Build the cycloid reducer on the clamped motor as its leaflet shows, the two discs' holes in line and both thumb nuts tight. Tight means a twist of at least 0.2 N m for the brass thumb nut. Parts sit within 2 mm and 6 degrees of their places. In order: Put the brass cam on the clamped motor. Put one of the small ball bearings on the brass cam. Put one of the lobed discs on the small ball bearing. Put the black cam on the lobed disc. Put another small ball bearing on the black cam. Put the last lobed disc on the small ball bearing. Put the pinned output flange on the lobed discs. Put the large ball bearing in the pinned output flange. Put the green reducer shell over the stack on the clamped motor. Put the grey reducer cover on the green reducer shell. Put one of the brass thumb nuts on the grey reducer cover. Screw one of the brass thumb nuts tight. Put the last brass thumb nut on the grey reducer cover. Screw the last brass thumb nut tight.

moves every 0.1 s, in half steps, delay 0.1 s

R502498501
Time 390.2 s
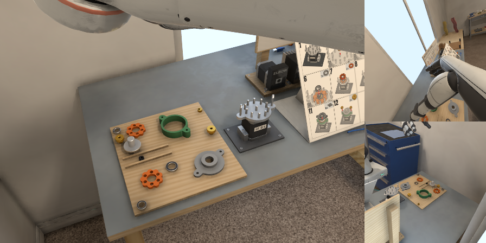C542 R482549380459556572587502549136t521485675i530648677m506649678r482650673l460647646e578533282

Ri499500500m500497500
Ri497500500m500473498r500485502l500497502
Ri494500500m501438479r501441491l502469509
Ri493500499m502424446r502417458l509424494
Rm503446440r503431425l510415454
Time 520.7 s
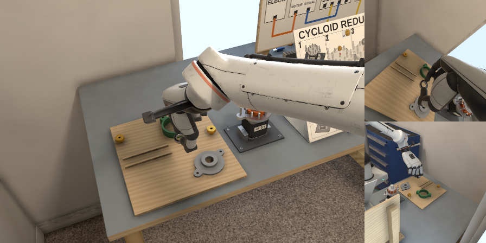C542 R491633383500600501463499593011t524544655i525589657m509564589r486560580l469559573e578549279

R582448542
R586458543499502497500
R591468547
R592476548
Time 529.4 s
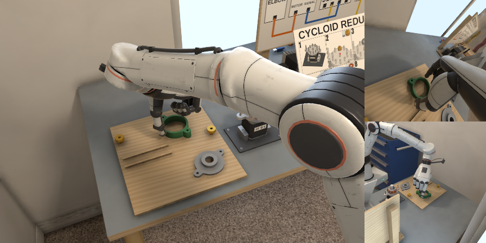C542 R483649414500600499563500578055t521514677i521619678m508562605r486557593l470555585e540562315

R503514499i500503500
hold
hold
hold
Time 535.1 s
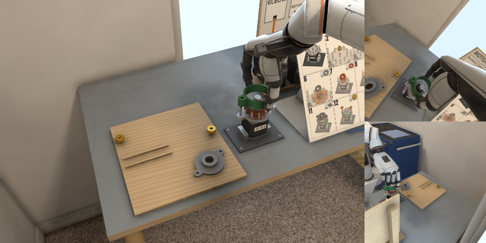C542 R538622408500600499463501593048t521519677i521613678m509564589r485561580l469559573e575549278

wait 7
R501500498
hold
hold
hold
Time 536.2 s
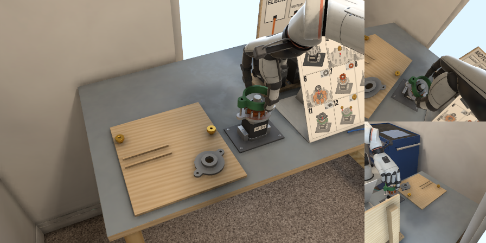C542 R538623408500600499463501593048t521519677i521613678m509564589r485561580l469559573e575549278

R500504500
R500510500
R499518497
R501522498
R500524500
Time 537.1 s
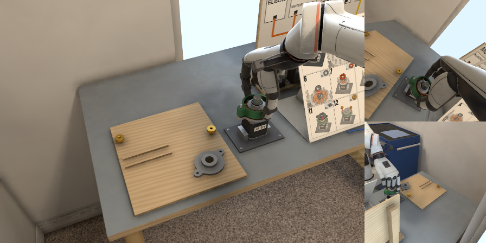C542 R538631408500600499463501593048t521519677i521613678m509564589r485561580l469559573e574549279

Rt500511499i501490499
R500500500t500504500i500497500
Rt500499500i500501500
Ri500501500
Rt500498500i500502500
Rt500498500i500502500
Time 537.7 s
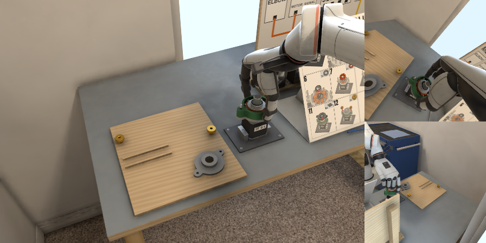C542 R538631408500600499463501593052t521516677i521616678m509564589r485561580l469559573e574549280

Rt500497500i500502500
Rt500498500m500499502r500499502l500499502
R501498498t500499500m500499508r500500505l500500504
Rm500499508r500499506l500499505
Rm500500509r500499504l502496506
Rt500501500m500500508r501496506l502497506
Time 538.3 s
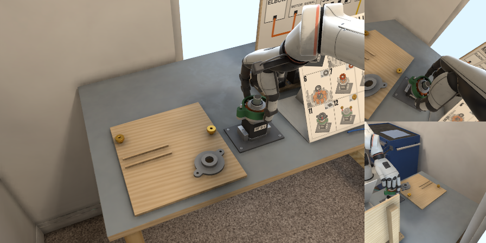C542 R538631408500600499463501593054t521515677i521617678m509562597r485560585l468558577e574549279

Rm500500507r501497506l501499505
R500498500t500499500i500502500r500498505l500501504
R500490500r500500503l500500502
R499482497r500501502
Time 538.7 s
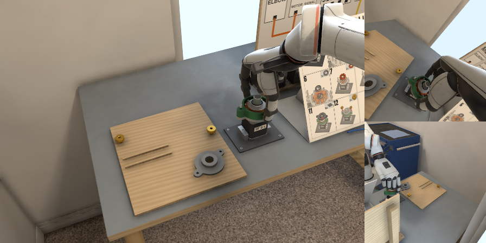C542 R538631408500600499463501593054t521515677i521618678m509562605r486557592l469556584e574549279

R492470492500496500500
R483460484500492500500t500503500i500497500
R467460471500486500500t501506498i501491494
R450472455500480500500t501510492i501487487
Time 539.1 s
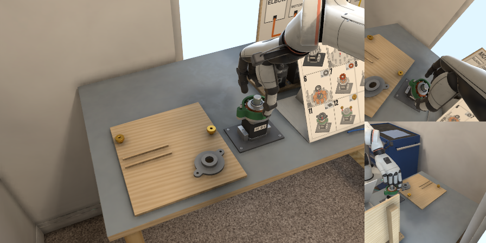C542 R535624406500600499459501591053t521516677i521617678m509562605r486557593l469555584e575549278

R435496444500476500500t501512484i501493490
R426516438500472500500t500507487i500496491
R430538440499472502500i501497492
R435552444499472502500t501506493i502493491
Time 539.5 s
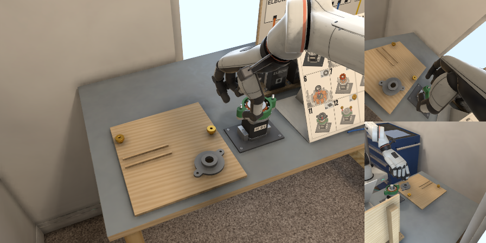C542 R521625393501600500443500582033t522529662i522605663m509562605r486557594l469555584e577549272

R444564452499478502500t501502496i501499497
R453570458499482502500
R467568471498486504500t501498500i499502502
R480564481498490504500t499499500
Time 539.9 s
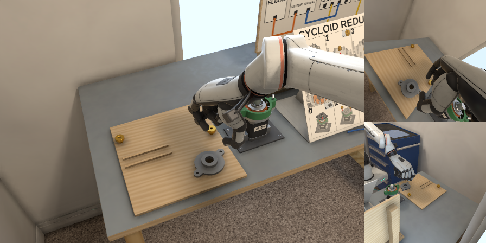C542 R509638383501600500430501572030t523531657i523602658m509562605r486557594l469555584e579549272

R489554489t499500500
R494546493499498502500
R499530497
R500520500
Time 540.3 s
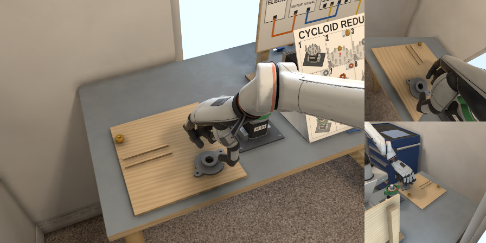C542 R507649381500600500427501569031t522530657i523602659m509562605r486557594l469555584e578549275

R500510500
hold
hold
hold
hold
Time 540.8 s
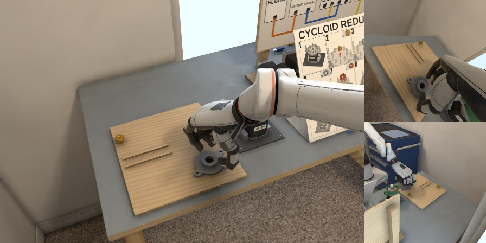C542 R507651381500600500428500569031t522530657i523602659m509562605r486557594l469555584e577549276

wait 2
R500502500t500502499i500499500
R500508500t501508498i501492498m500500497r499500498l501500498
R500514500t500502499i500498499m500499500r499500500l501500500
R500516500t501508498i501493498m500500498r500500498l501500498
R500512500t501497499i500503499m500500502r500500501l500500501
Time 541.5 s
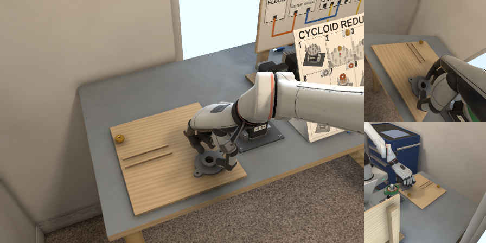C542 R506654381500600500428500569024t523535656i523598658m509562604r486557593l470555583e577549277

R500508500t501497499r500500501
Ri500504499l500500502
R501500498
hold
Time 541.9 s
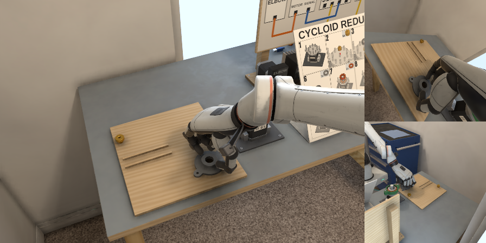C542 R506655381500600500428500569027t524533655i524600656m509562605r486557594l470555584e576549278

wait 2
Rt500508500i500495500
hold
Ri500495500
Rt500498500i501495500
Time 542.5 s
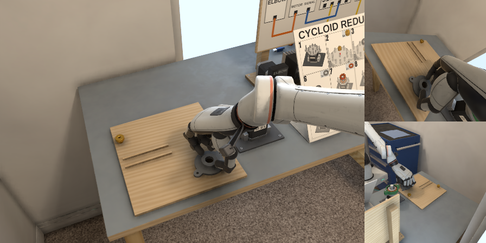C542 R506655381500600500428500569020t524538655i524596656m509562605r486557594l470555585e576549278

Rt500498499i500499499
Rt500501499i500497499m500500497r500500497l501500498
Ri500498499m500499495r500500496l501500496
Rt501504499i501497499r500500496
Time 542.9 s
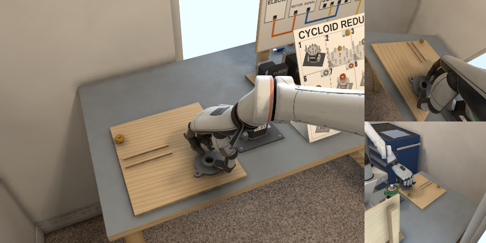C542 R506655381500600500428500569019t524538654i524594656m509562603r486557591l470556583e576549278

Rm500500495r500500496l501501497
Ri500497499r500501497l500501497
Rm500501497r500501497
R500494500t500504499i500496499m500501497r500501497l500501498
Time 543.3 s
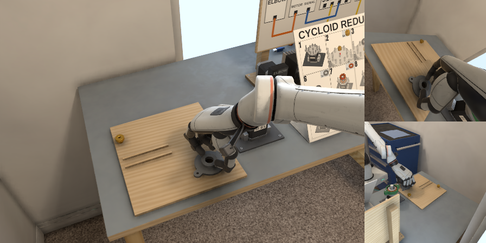C542 R506655381500600500428500569018t524538654i524593656m509562598r486558587l470557579e577549278

R500486500t501505499m500501497r500501497l500501497
R502470501t501506499i501495499m500501496r500501497
R506452502t501507498i501494498m500500496r500501497l500501497
R510434507500504500500i501493498m500500496r499501497
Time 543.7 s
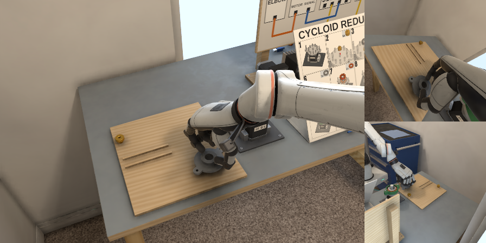C542 R506651381500600500428500569018t524539655i524594656m509563593r486559584l469558576e577549276

R515420511500506500500r499501497l500501498
R524410519500510500500
R537406531498514499500m500501499r500502498l501501498
R550410541498520499500
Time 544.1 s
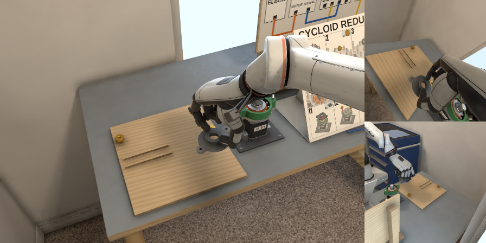C542 R511633384499600500432499573018t524539655i524593657m509563590r485560581l469559573e579549271

R561424550499524497500
R569442558501528498500
R577458563501530498500
R574480560501530498500
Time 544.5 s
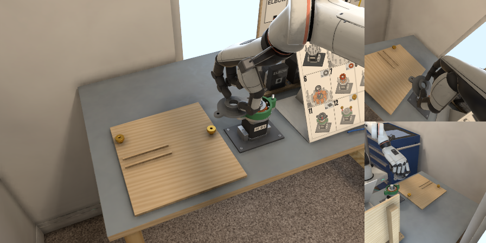C542 R524618396499600500447499585019t524539655i524593657m509564590r486561580l469560572e578549271

R565498552501526498500
R555512545501522498500
R540522533501516498500
R524526519501510498500
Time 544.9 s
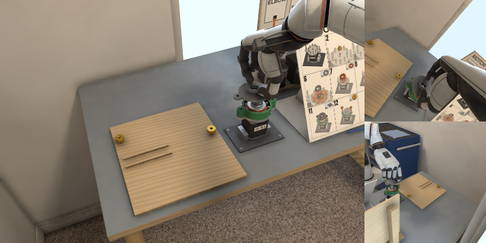C542 R537618407499600499463500593019t524539655i524593657m509564590r486561580l469560572e575549276

R511520509
R505514504
R502506501
R501502498501502498500
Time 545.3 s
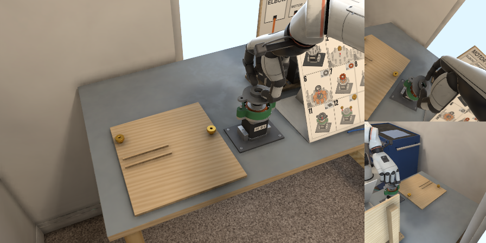C542 R539622409499600500466500594019t524539655i524593657m509564590r486561580l469560572e575549278

hold
hold
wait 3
R500502500502498501500
R501508498504498502500
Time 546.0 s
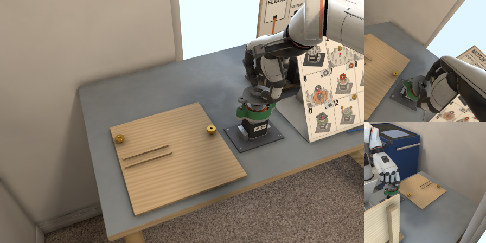C542 R539622408500600500467500594019t524539655i524593657m509564590r486561580l469560572e575549278

R501512498504498502500
R501514498
R500514500
R500508500
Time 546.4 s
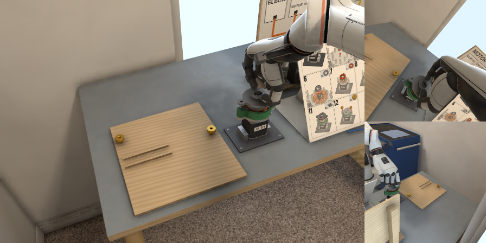C542 R539625408499600502465498594019t524539655i524593657m509564590r486561580l469560572e575549277

hold
R501500498
Rt499507498i501492497m500500499
hold
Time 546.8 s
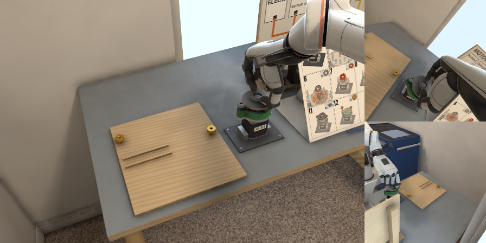C542 R539626408499600502465498594019t524539655i524593657m509564590r486561580l469560572e575549277

hold
R500504500
R500510500
R500512500
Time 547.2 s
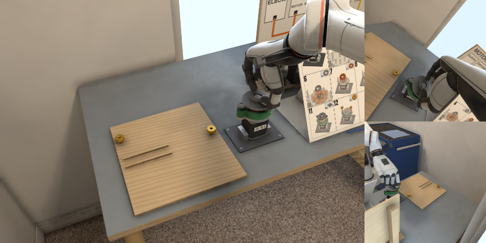C542 R539627408499600502465498594019t523539655i524593657m509564589r486561580l469560572e575549277

R501510498
hold
R500504500t500505498i501495498
Rt500502499i500498499
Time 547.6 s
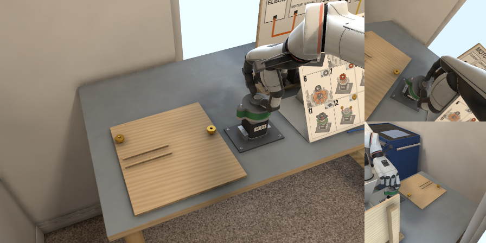C542 R539629408499600502465498594018t523539655i524593657m509564589r486561580l469560572e575549277

Rt500499500i500501500
Rt500498500
Rt500497500i500502500
Rt500496500i499505500m500499503r500499502l500499502
Rt500498500m500499508r500500505
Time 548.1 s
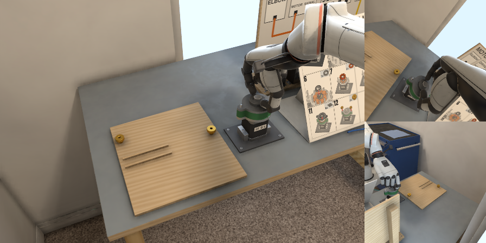C542 R539629408499600502465498594022t523536655i524595657m509564589r486561580l469560572e575549277

Rt501499500m500499508r500498505l501497507
Rm500500509r500495506l500498504
Rm500499508r500497506l501498507
Rm500499507r500498505l501499506
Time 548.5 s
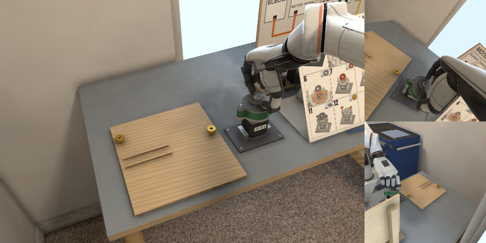C542 R539629408499600502465498594025t524535655i523599657m509563600r486557587l469557578e575549277

hold
Rr500500503
Rl500500501
Rr500501502
R501498498t500499500i500501500
R496492498r500501501
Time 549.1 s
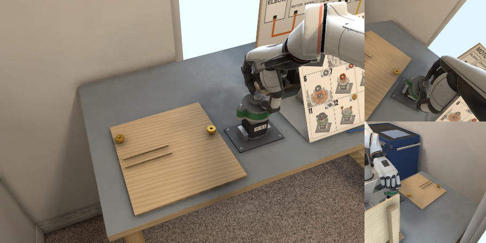C542 R539629408499600502465498594024t524535655i523599657m509562605r486556593l469556584e575549277

R489484500
R472478499
R454478496t500502500i500497500
R433484495t500504499i500496499r500500499
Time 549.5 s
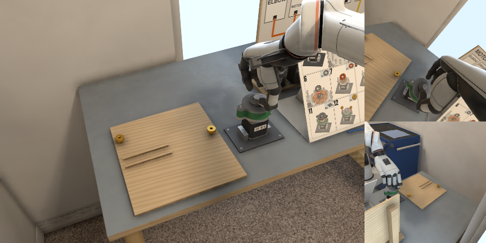C542 R536626408499600502465498594025t524534655i523600657m509562605r486557594l469556584e575549277

R413486495500498500500t500502500i500498500r499500500
R400492494
R394496494r500500501
R389502494
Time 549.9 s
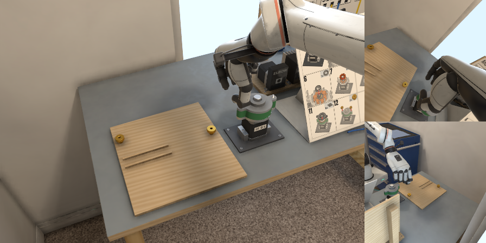C542 R518623407500600502465499594021t524536655i524597657m509562605r485557593l469556584e574548282

R389504494499498502500
R389508494
R389514494
R392518493
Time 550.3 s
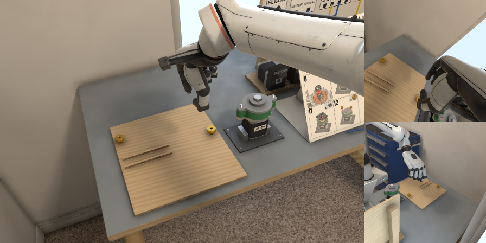C542 R494625406501600501464499593022t524536655i524597657m509562605r486557594l469556584e568549291

R392522493
R392528493498498504500
R396532495
R404538496
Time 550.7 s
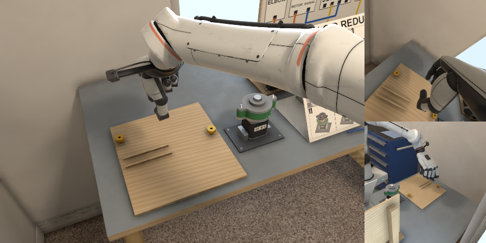C542 R470630404501600500464500593022t524536655i524597657m509562605r486557594l469556584e557552301

R413546495
R428552495
R445552496
R464548498
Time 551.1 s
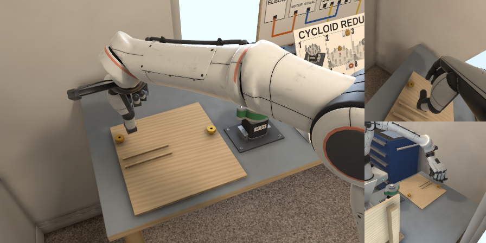C542 R450640403501600500464501593022t524536655i524597657m509562605r486557594l469556584e544557308

R480542500
R494532499
R500520500
R504506502
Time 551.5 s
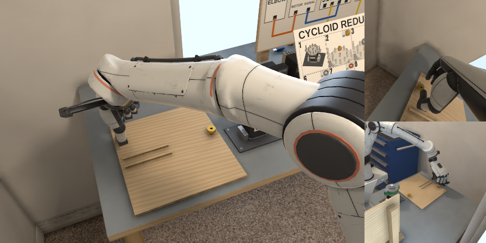C542 R444650403501600500464500593022t524536655i524597657m509562605r486557594l469556584e539560311

R504500500
hold
hold
hold
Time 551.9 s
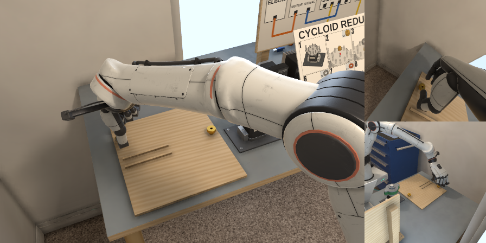C542 R444651403500600500464500593022t524536655i524597657m509562605r486557594l469556584e539560311

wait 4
R504496500
hold
hold
hold
R504502502t501503500i501497500
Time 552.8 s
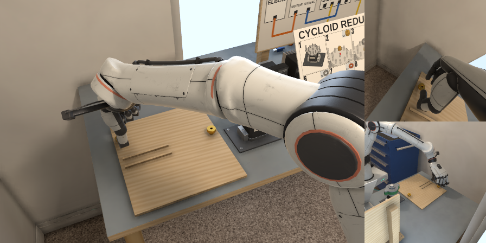C542 R444651403500600500464500593022t524536655i524597657m509562605r486557594l469556584e540560311

R504506500t500503499i500497499r500500499l501500500
R504512500t501510497i502490496m500500497r500500497l501500498
R503514499t500503500i500497500m500500501r499500500l501500500
R502512501t501506498i501493498m500500499r500500499l500500499
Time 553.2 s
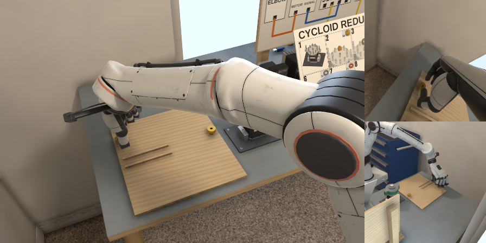C542 R445653403500600500464500593012t524543653i525590654m509562603r486557592l470556583e540560311

R503506499t500496502i499503502m499500502r500500502l500500501
R503502499t500500499i500498500m499500500r501500500
Rt500497502i500503502m500500501r500500501
Rt500499501i500502501
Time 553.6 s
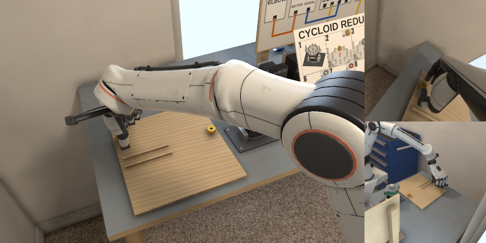C542 R445655403500600500464500593012t524542654i525590656m509561605r486557594l470556584e539560311

hold
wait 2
Rt500504500i500497500
Rt500506500i500495500
Ri500495500
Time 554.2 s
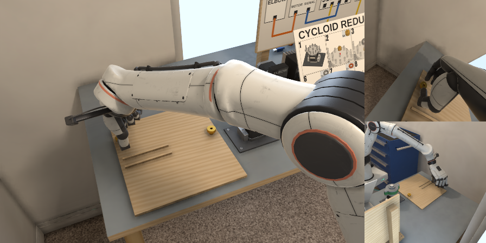C542 R445655403500600500464500593011t524543655i525590657m509561605r486557594l470556584e539560311

Ri501495500
Rt500497500i501495500
Ri501495500
Rt500500499i500498499
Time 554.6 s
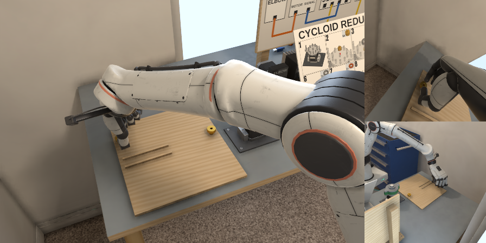C542 R445654403500600500464500593007t524545655i526585657m509561605r486557594l470556584e539560311

Rt500504498i500498498m500500497r500501497l501500498
Rm500500496r500500496l501500496
Rt501506498i501495498m500500495r500500496
Rt501506499m500500495r500500496l501501496
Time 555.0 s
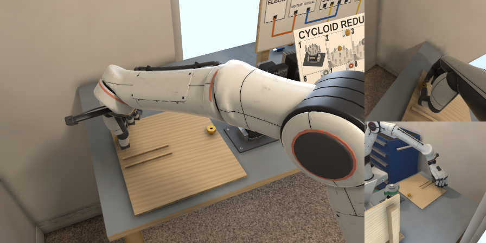C542 R445655403500600500464500593007t524545654i525584656m509561602r486557590l470556581e539560311

Rt501507498i501494497m500500495r500500496l501501497
Rt501508498i501493497m500500496r500501496l501501497
Rt501508497m500500496r500501496l500501497
R503488499m500500496r500501496l500501497
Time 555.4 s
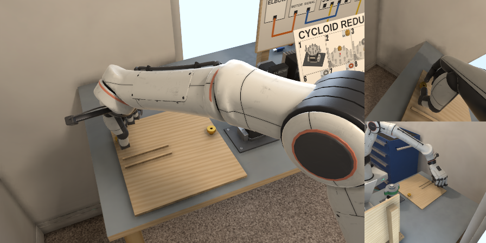C542 R445654403500600500464500593006t524545655i526584657m509562596r486557586l470557577e539560311

R504476500500498500500m500500496r499501496l500501497
R508458501
R514444502500496500500m500501497r499502498l500501498
R527430498500490500500
